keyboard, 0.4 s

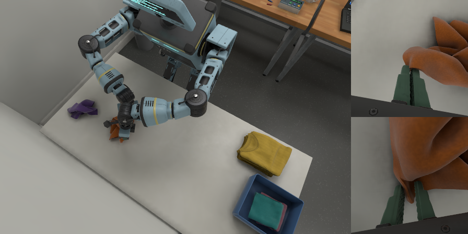R -259 1084 501, -7 100 -3, -97 -7 -24, 18. L -256 996 336, -22 95 -21, -1 21 98, 2. Base. Camera 1898, 1 91 41, 100 -1 0

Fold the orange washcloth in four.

R> a3 x9 L> x2
